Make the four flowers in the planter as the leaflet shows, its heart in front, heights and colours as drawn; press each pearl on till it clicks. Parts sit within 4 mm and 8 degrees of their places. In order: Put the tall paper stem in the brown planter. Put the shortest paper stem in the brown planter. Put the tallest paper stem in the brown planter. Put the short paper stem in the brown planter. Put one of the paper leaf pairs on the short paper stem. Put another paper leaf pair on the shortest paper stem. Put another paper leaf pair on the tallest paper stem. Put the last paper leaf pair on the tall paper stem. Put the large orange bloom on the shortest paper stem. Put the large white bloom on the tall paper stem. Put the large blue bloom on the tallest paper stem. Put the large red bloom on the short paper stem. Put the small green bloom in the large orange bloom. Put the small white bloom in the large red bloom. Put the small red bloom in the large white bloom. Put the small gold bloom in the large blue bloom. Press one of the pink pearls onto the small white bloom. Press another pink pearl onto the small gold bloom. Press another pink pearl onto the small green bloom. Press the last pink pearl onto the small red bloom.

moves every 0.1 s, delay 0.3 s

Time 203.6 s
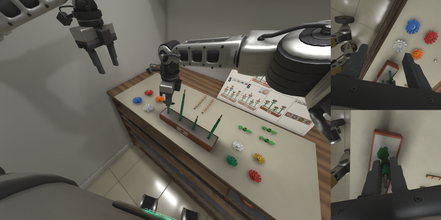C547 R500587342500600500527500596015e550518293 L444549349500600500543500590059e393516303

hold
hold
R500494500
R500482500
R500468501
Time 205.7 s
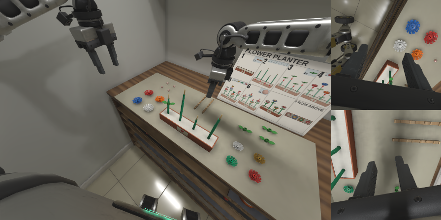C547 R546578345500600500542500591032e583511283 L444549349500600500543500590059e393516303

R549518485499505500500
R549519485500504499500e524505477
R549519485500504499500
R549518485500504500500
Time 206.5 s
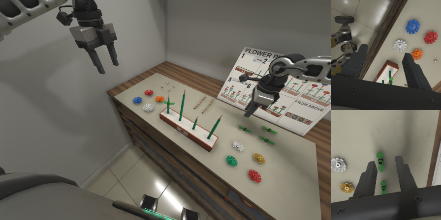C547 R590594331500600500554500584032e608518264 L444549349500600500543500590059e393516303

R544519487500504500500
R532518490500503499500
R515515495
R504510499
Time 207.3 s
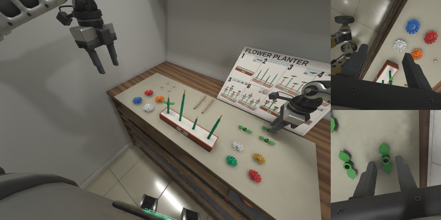C547 R620609322500600500561500579032e615527255 L444549349500600500543500590059e393516303

R500511501500505500500e497501505
R499511500
R500507500500501500500
R500503500
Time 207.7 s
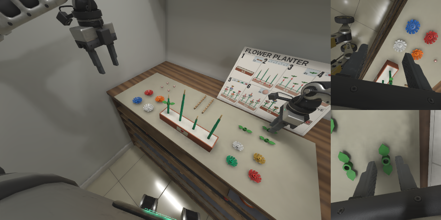C547 R620610322500600500563500578032e615527255 L444549349500600500543500590059e393516303

hold
hold
R500500500500500500478
hold
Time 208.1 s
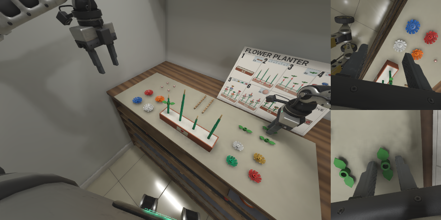C547 R619613322500600500565500576032e614528256 L444549349500600500543500590059e393516303

hold
hold
R500498500
R500490500500501500500
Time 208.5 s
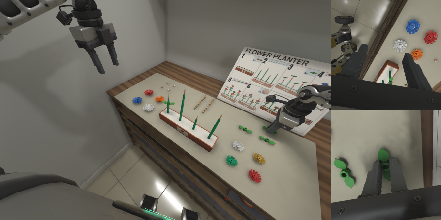C547 R619613322500600500565500576014e614528256 L444549349500600500543500590059e393516303

R498481500500502500500
R491481499500508500500
R483486499500514500500
R479490499500518500500
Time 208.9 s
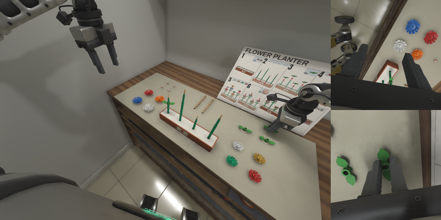C547 R619610322500600500566500575015e614527256 L444549349500600500543500590059e393516303

R478491499500519500500
R477493499500519500500
R477493500500519501500
R478492499500518501500
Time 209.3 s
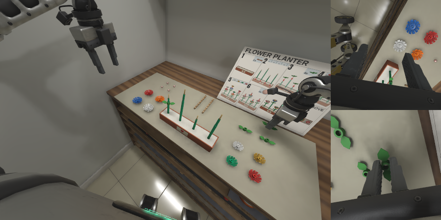C547 R612604321500600500580500559015e615523254 L444549349500600500543500590059e393516303

R478492499500518500500
R477492499499519500500
R477492500499519500500
R478492500500519500500e495490506
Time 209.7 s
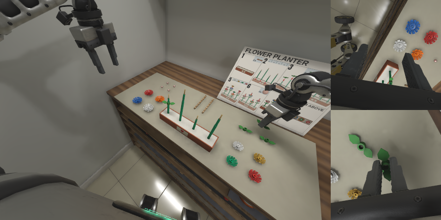C547 R602601321500600501594500535015e614520254 L444549349500600500543500590059e393516303

R478493499500519500500
R477492499500519501500
R477493499500519501500
R478492499500519500500
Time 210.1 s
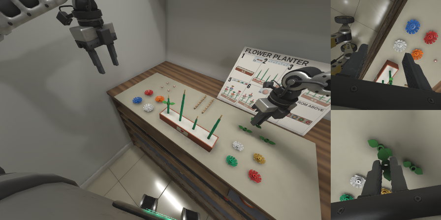C547 R592597321500600500600500506015e613517257 L444549349500600500543500590059e393516303

R478492499500519500500
R478493499500519500500
R478493499500519500500
R477492499500519500500
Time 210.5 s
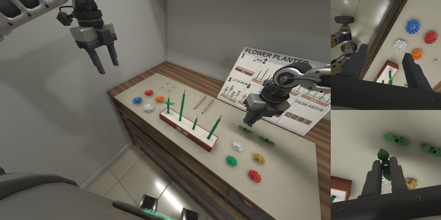C547 R582594321500600500598500478015e611514259 L444549349500600500543500590059e393516303

R477492499500519500500
R478492499499518500500e490489508
R478492500500518501500
R478493499500519501500
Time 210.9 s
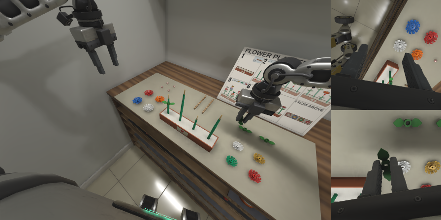C547 R572591320500600501587500451015e608511262 L444549349500600500543500590059e393516303

R477492499500519500500
R477492500500519500500
R478493500500519500500
R478492499500519500500
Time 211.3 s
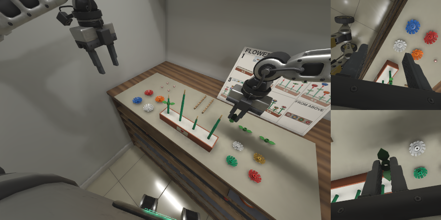C547 R563587320500600500570500428015e604507265 L444549349500600500543500590059e393516303

R477492499500519500500
R477492499500519500500
R478492499500519501500
R478492499500519501500
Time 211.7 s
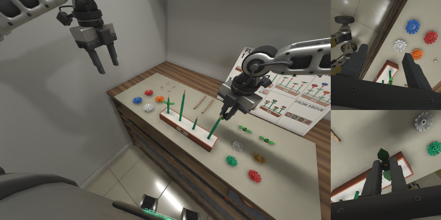C547 R553584320500600500546500411015e598503269 L444549349500600500543500590059e393516303

R478493499500518500500
R478493500500518500500e482489507
R478492500500519500500
R478492499499519500500
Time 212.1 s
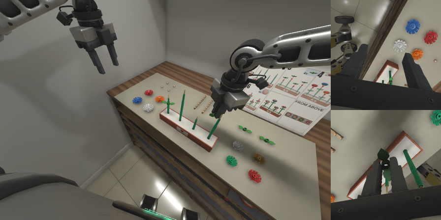C547 R543581319500600500519501402015e593500272 L444549349500600500543500590059e393516303

R478493499500519500500
R479495499500517500500
R482498499500515501500
R489503500500509501500
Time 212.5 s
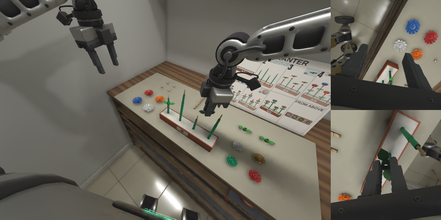C547 R534577319500600500495500400015e585495275 L444549349500600500543500590059e393516303

R496508500500503500500
R500507500
hold
hold
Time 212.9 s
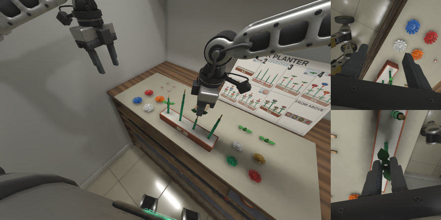C547 R527577319500600500473500404015e579493278 L444549349500600500543500590059e393516303

hold
R500506500
R500513500
R500516500
R500516500
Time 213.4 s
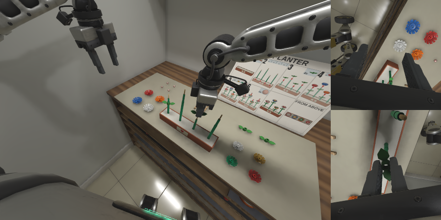C547 R527579319500600500473500404015e579494278 L444549349500600500543500590059e393516303

R500517500
R501518500
R500518500
R500517500
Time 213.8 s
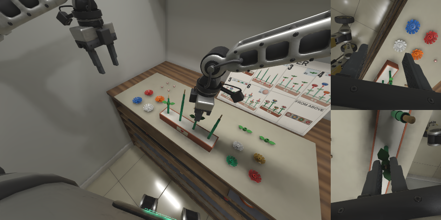C547 R527585319500600500473500404015e578497280 L444549349500600500543500590059e393516303

R500513500
R500509500
R500504500
hold
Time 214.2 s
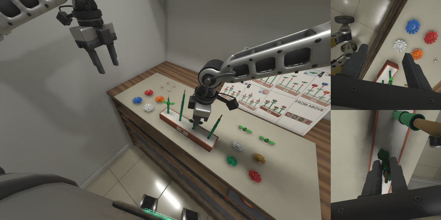C547 R527593319500600500473500404015e577500282 L444549349500600500543500590059e393516303

hold
R500500500500500500511
hold
hold
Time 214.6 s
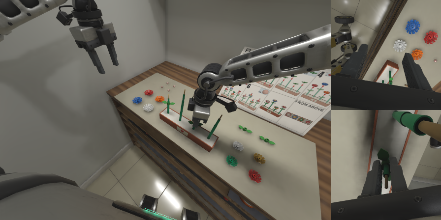C547 R527595319500600500473500404015e577502283 L444549349500600500543500590059e393516303

hold
R500494500
R500483500
R500469500
R501457500500501500500
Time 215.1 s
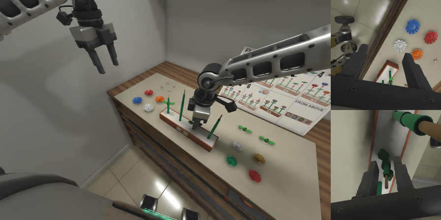C547 R527595319500600500473500404026e577502283 L444549349500600500543500590059e393516303

R507457501
R515466501500502500500
R525482502500504500500
R536497502500506500500
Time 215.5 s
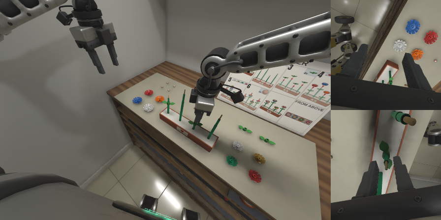C547 R527582319500600500473500404026e579495279 L444549349500600500543500590059e393516303

R545508503499507500503
R549514504499507500500
R551518504500508500500
R551519504500508499500
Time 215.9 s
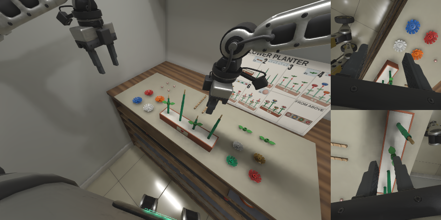C547 R538573320500600501467501405026e586492273 L444549349500600500543500590059e393516303

R551518504500508499500
R550517503500508500500e525521485
R550518503500508500503e528530484
R550519504500508500500e523530486
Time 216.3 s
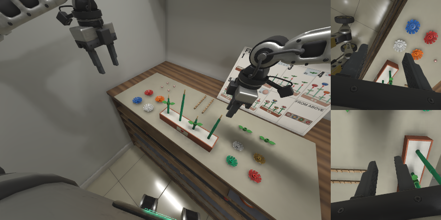C547 R560580321500600500457500410029e598498267 L444549349500600500543500590059e393516303

R543524503500508499500
R531531502500507499500e509523496
R519535502501507500500e507526499
R508536501501506500500
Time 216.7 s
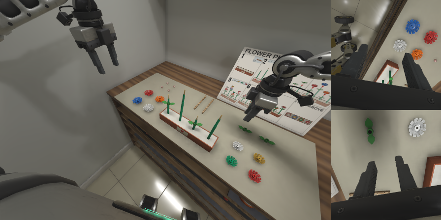C547 R582589323499600500446499416032e608509260 L444549349500600500543500590059e393516303

R502530500500505499500
R499520500
R499510501501501500500
R499504500
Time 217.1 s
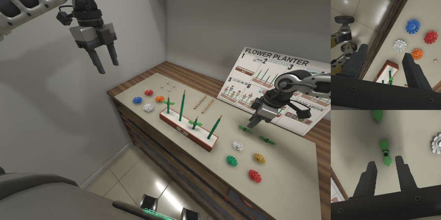C547 R591603323500600500438500422032e611519260 L444549349500600500543500590059e393516303

hold
R500500500
hold
R500503500500501500500
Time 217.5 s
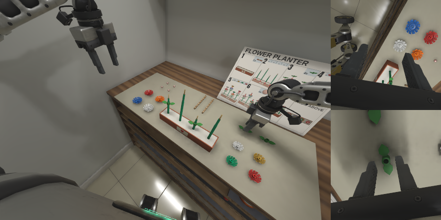C547 R591609323500600501436500423032e610521261 L444549349500600500543500590059e393516303

R500508500
R500511501
R500509501
R500505500
hold
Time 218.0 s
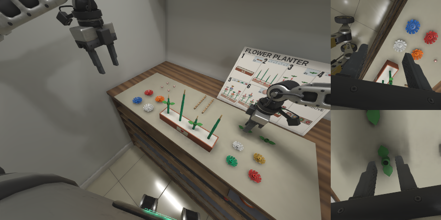C547 R591611323500600501435500424032e610522262 L444549349500600500543500590059e393516303

hold
R500500500500500500478
hold
hold
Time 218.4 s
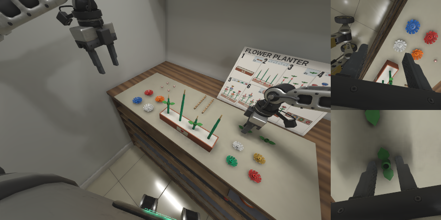C547 R591613323500600500435500424032e610524262 L444549349500600500543500590059e393516303

hold
R500498500
R499489500
R496479500
R482471501500497500500
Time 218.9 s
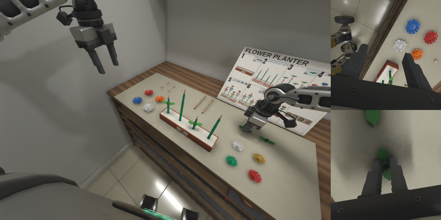C547 R591613323500600500435500424015e610524262 L444549349500600500543500590059e393516303

R467467503499495500500
R459467504499493500500
R457468504500493500500
R456468504500493500500e484481513
